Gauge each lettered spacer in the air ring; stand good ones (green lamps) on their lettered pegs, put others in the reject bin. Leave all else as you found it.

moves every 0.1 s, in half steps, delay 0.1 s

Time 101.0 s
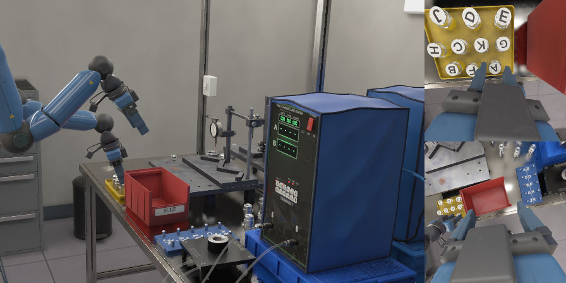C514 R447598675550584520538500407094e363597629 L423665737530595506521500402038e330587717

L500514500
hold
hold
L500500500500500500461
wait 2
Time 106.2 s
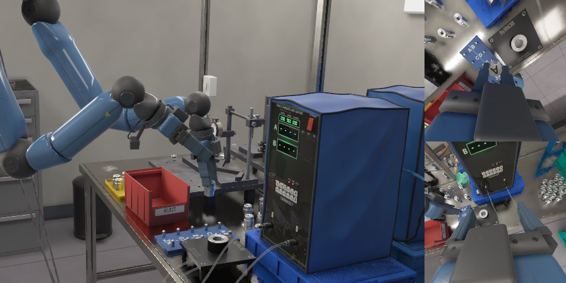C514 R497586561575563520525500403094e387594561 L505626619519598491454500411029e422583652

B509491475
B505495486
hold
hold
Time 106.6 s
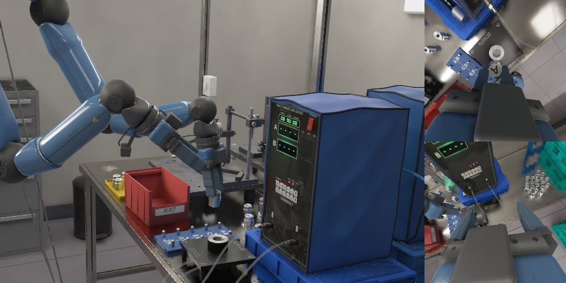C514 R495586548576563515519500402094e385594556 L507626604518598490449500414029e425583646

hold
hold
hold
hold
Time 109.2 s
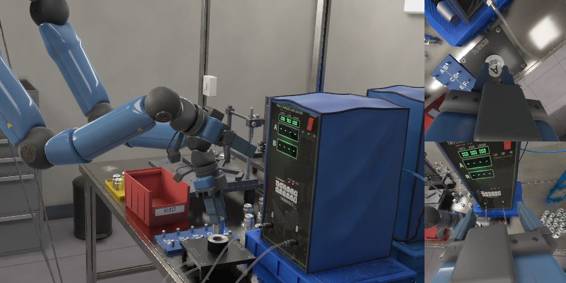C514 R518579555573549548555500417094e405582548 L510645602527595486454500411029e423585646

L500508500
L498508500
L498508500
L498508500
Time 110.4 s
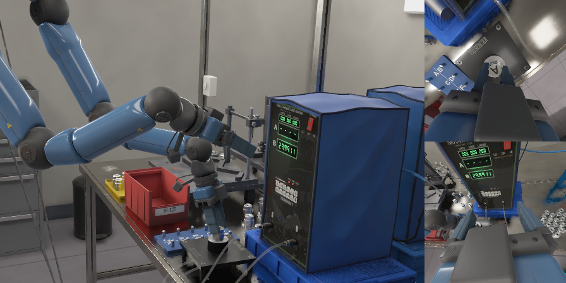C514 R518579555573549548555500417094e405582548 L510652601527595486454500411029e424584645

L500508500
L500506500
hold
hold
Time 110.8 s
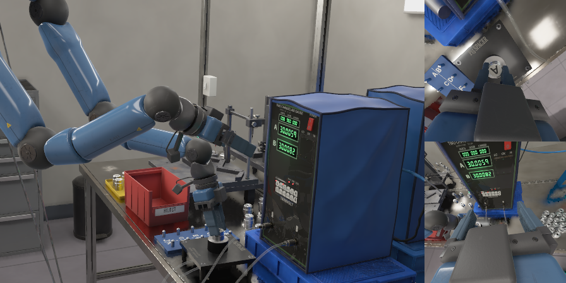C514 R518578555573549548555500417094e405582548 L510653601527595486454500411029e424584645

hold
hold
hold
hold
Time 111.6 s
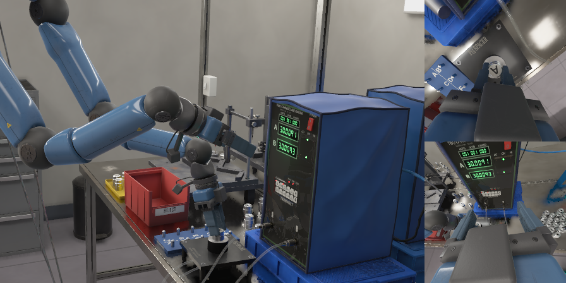C514 R518579555573549548555500417094e405582548 L510653601528595486454500411029e424584645

hold
L500482502
L501462504
L502446518500498500500
L506442540500496498500
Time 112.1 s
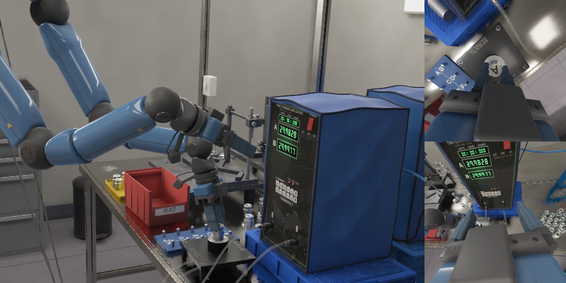C514 R519579555573549548555500417094e405582548 L511646603527595486455500411029e423585647

L508454568500490500500
L511470590500486500500
L511490600500484500500
L509506602500480500500
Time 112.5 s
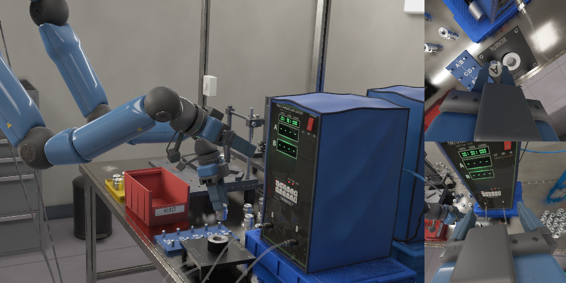C514 R518579555573549548555500417094e405582548 L513640621529595489464500407029e420588654

L505514601500478500500
L503520600500478500500
L500528596500480500500
L498534588502480500500
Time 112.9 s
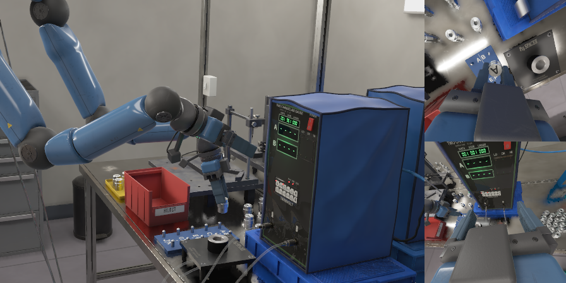C514 R518579555573549548555500417094e405582548 L514645643530595493479499402029e417590661

L497536572502482500500
L498534558500486500500
L498526541500490500500
L498518527500492500500
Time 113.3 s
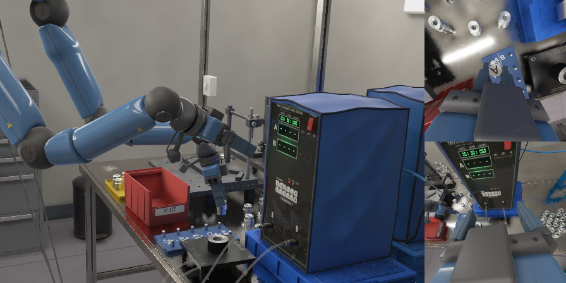C514 R518579555573549548555500417094e405582548 L513653657530595497490500400029e416591665

L497508513
L497502505
hold
hold
hold
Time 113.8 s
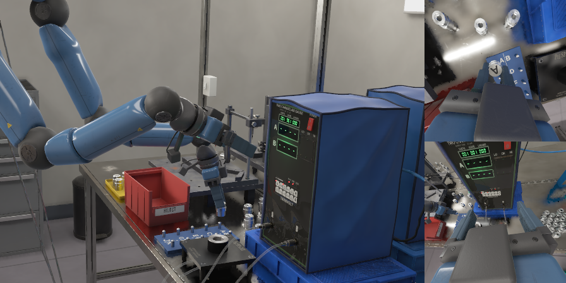C514 R518579555573549548555500417094e405582548 L513654658530595497492500400029e416591666

hold
hold
L500496498
hold
L498496500
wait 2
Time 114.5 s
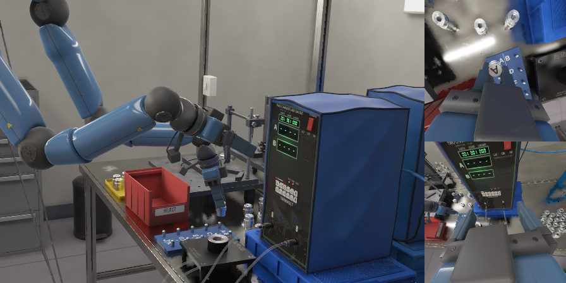C514 R518579555573549548555500417094e405582548 L513654658530595497492500400029e416592666

hold
L498502498
L498508498
L498510498
L500508500
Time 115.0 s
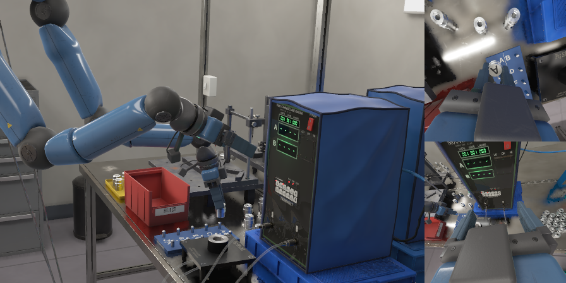C514 R518579555573549548555500417094e405582548 L513656658530595497492500400029e416592666

L500508500
L500508500
L500508500
L500508500
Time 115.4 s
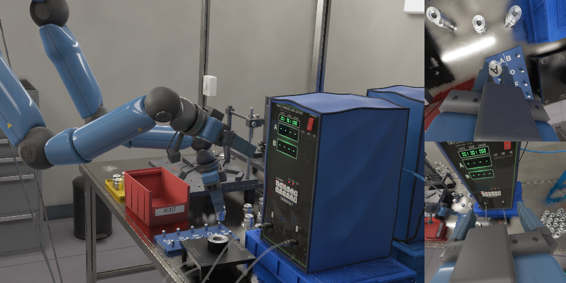C514 R518579555573549548555500417094e405582548 L513658658530595497492500400029e416591666

L498508500
L498508500
L498510500
L500508500
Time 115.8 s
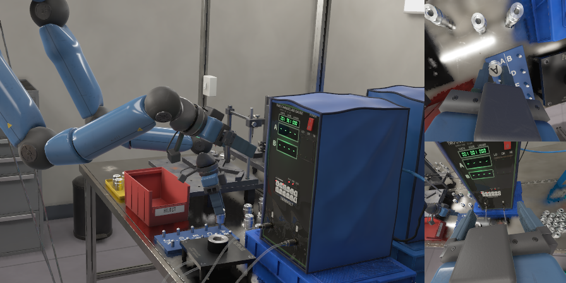C514 R518579555573549548555500417094e405582548 L513660658530595497492500400029e416591666

L500508500
L500508500
L500508500
L500508500
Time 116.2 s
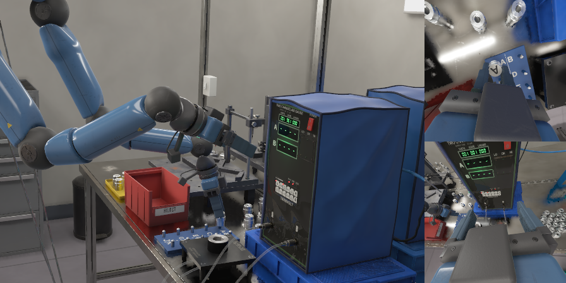C514 R518579555573549548555500417094e405582548 L513663658530595497492500400029e417591666

L500508500
L500508500
L500510500
L500510500
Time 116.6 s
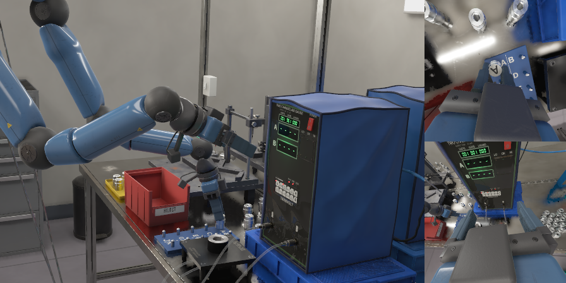C514 R518579555573549548555500417094e405582548 L513665658530595497492500400029e418591666

hold
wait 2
L500504500500500500510
L500502500
L500500500
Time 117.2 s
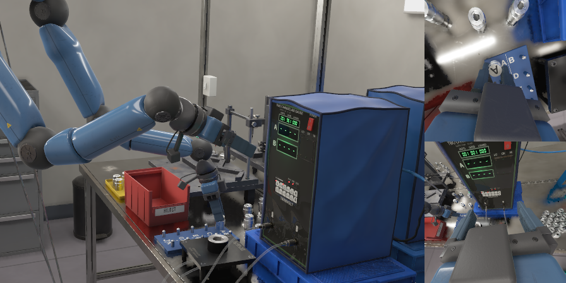C514 R518579555573549548555500417094e405582548 L513665658530595498492500400029e418591666

hold
hold
L498494500
L498478500
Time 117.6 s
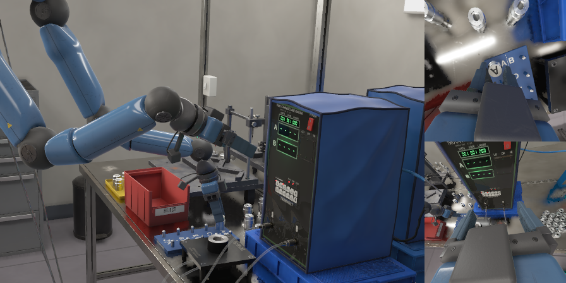C514 R518579555573549548555500417094e405582548 L513665658530595497492500400039e417591666

L496464503500498500500
L490454519500492500500
L482446539500486500500
L470442560500476498500
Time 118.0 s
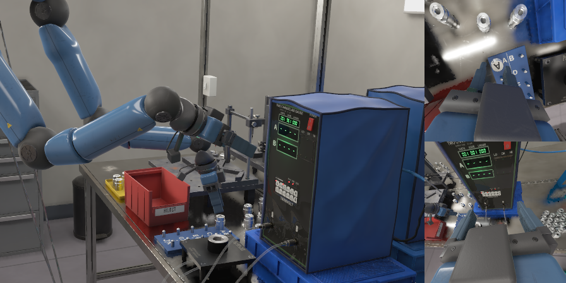C514 R518579555573549548555500417094e405582548 L511655662531595499498500400039e413593667

L461442578502468498500
L453448588502466498500
L450450590500464498500
L445456589500464500500
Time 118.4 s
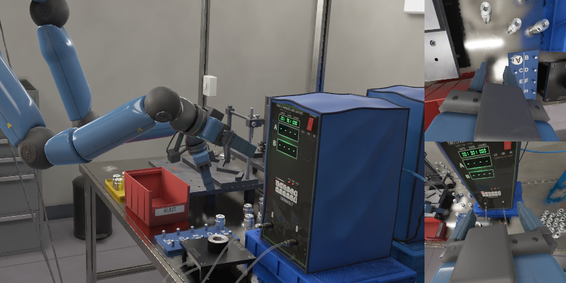C514 R518579555573549548555500417094e405582548 L501643681532594507523499403039e403596670

L443462590502462500500
L437470589502462500500
L428478587500462500500
L422486584500462502500
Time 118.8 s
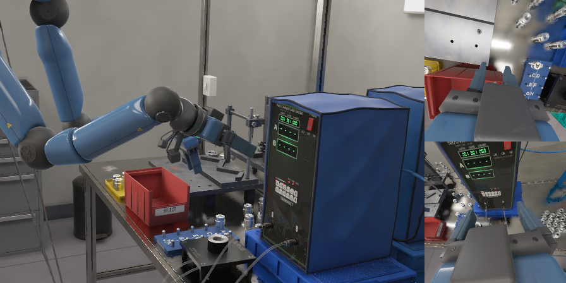C514 R518579555573549548555500417094e405582548 L487636700529594515549499413039e394598672

L419494580502464502500
L416496577502464500500
L414494577500464500500
L414496575500464502500
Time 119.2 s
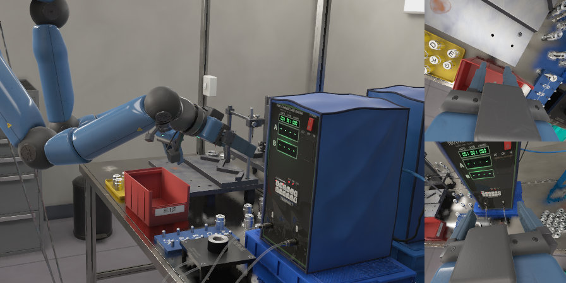C514 R518579555573549548555500417094e405582548 L469635717524594523571499429039e384599671

L411498574502462502500
L411506572502462502500
L410516568500462502500
L411530562500462502500
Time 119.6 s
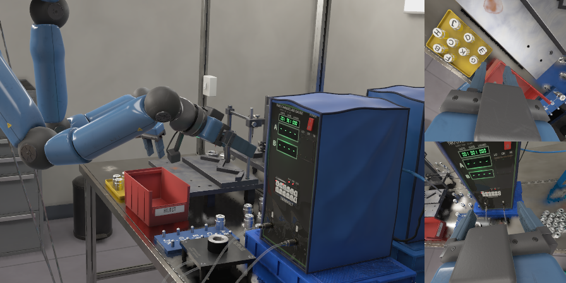C514 R518579555573549548555500417094e405582548 L450636733516594529588499452039e378600669

L411546553500462502500
L414558547500462500500
L416564538498464500500
L423564533498468502500
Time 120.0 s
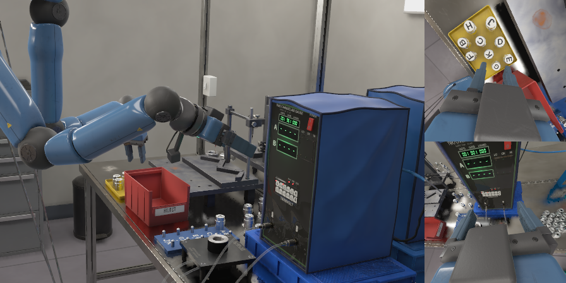C514 R518579555573549548555500417094e405582548 L431647743508595531598499478039e375599664

L434560526500472502500
L449548519500476502500
L464534512500484500500
L479518508500490500500
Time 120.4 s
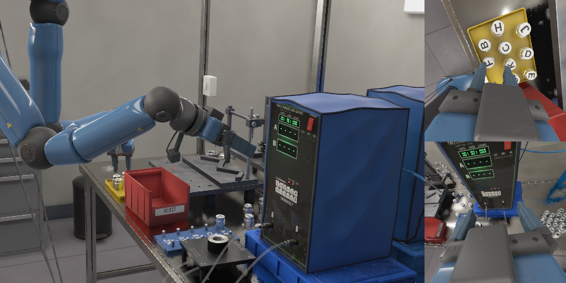C514 R518579555573549548555500417094e405582548 L419658747502595531600499496039e374599662

L491508504
hold
hold
hold
L496512501
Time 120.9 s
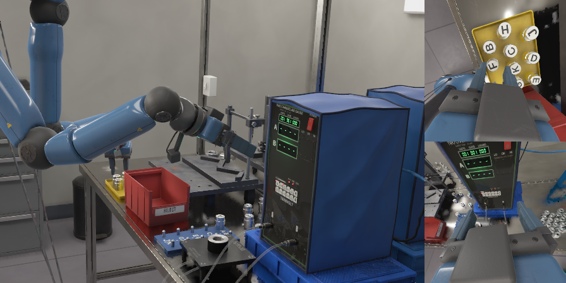C514 R518579555573549548555500417094e405582548 L418659748501595531600500498039e374599663

L492526502
L492530502
L494530501
L498522500
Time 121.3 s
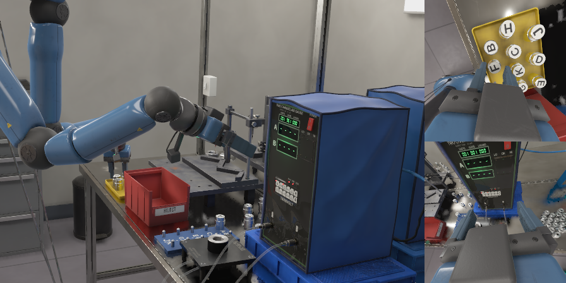C514 R518579555573549548555500417094e405582548 L417665748501595531600500498039e375599663

L500514500
L500506500
hold
hold
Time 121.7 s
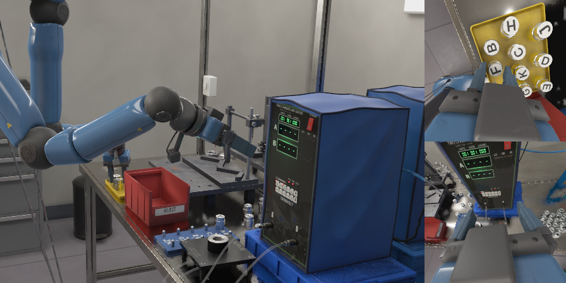C514 R518579555573549548555500417094e405582548 L417667748501595531600500498039e375599663

L500500500500500500461
hold
hold
hold
hold
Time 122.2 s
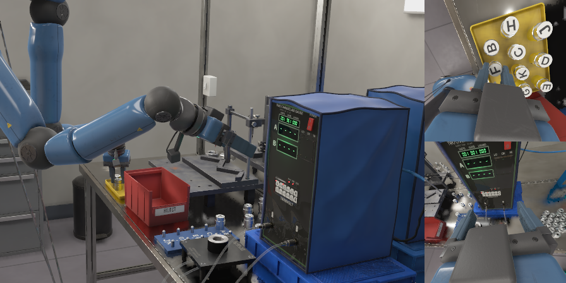C514 R518579555573549548555500417094e405582548 L417667748501595531600500498029e375599663

hold
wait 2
L500484500
L500466500
L498446500
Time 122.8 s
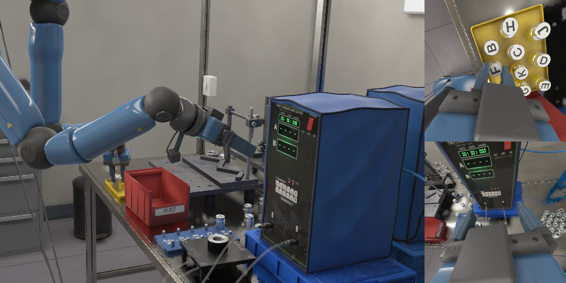C514 R518579555573549548555500417094e405582548 L417664748501595531600500498029e374599662

L502430498500502500500
L519422486500510500500
L539420473500518500500
L553424462500526500500
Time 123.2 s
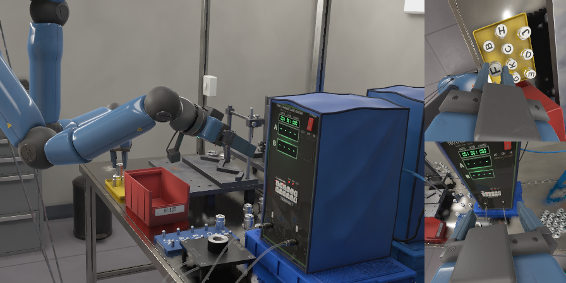C514 R518579555573549548555500417094e405582548 L421648745503595531600500491029e374599662

L564426454500532500500
L570432446500534500500
L571438440500536500500
L572444434498538500500
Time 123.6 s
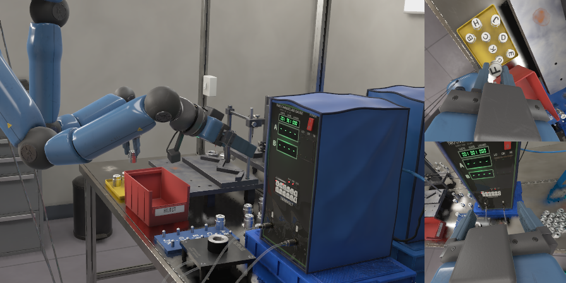C514 R518579555573549548555500417094e405582548 L435633734510595530594500466029e373599664

L573452429498538500500
L572462424500536498500
L568472416498536498500
L567482410498536500500
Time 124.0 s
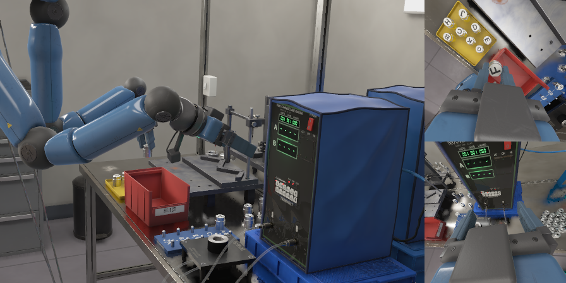C514 R518579555573549548555500417094e405582548 L451624717518595525581500442029e376600667

L566490406500536500500
L562500405500536500500
L559506404498534500500
L559508402498534498500
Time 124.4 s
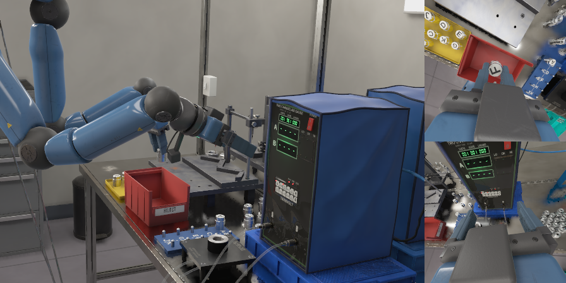C514 R518579555573549548555500417094e405582548 L464624696523595520563501423029e379600669

L557510402498534498500
L555512403498534500500
L555512401500536500500
L555512401500536498500
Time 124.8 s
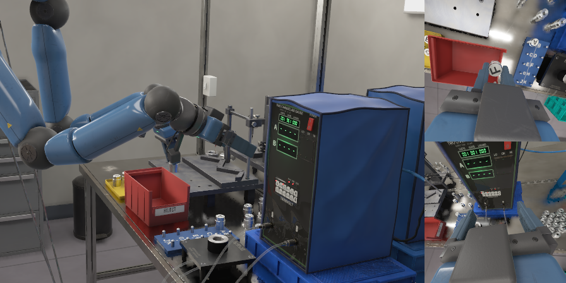C514 R518579555573549548555500417094e405582548 L476627675527595513541501409029e386599668

L555512401498536498500
L553512401498536498500
L550514399500536498500
L550516398500536498500
